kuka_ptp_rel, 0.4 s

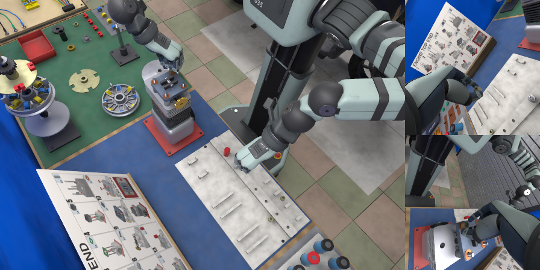R joints 129 14 40 89 5 -63 -111, 446 -29 269, 0 1 -100, -64 77 1, 10, tips 13 23 105, 13 56 105, 6 37 61, -8 34 55. L joints 142 72 35 130 51 18 -48, 443 298 197, 0 0 -100, -99 13 1, 3, tips 13 -28 104, 14 -49 105, 5 -38 52, -8 -36 47. Torso joints 824. Base. Camera 723 452 880, -31 -37 -88, -80 59 4

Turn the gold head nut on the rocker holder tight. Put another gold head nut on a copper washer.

R: PTP_REL {A1 -0.94, A2 -18.44, A3 -11.94, A4 -15.17, A5 -15.79, A6 -24.66, A7 -26.07}
R: GRIP(10.3)
R: SET_middle({middle_x 0.1, middle_y -1.1, middle_z 1.4})
L: PTP_REL {A1 0.78, A2 -4.12, A3 1.04, A4 1.42, A5 3.09, A6 1.39, A7 10.21}
L: GRIP(0.0)
